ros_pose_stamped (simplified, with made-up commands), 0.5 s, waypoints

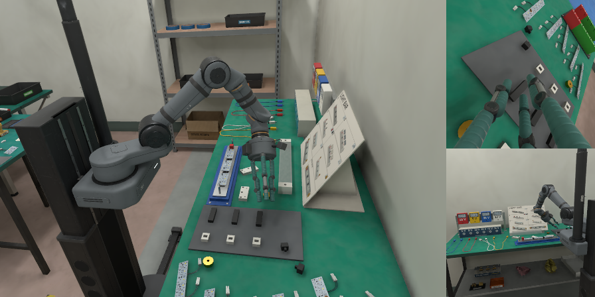R 568 25 80, 12 -73 -67, 8 -67 74, 34. Base. Camera 600 -778 734, -17 85 -50, 98 16 -7
pose: {position: {x: 0.5684, y: 0.0254, z: 0.0799}, orientation: {x: 0.912, y: 0.063, z: 0.040, w: 0.403}}
gripper: {position: 0.0341}
base: {forward: 0.0000, left: 0.0000, turn_left: 0.000}

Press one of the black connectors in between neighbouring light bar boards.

pose: {position: {x: 0.6157, y: -0.0807, z: 0.0578}, orientation: {x: 0.889, y: 0.079, z: 0.048, w: 0.448}}
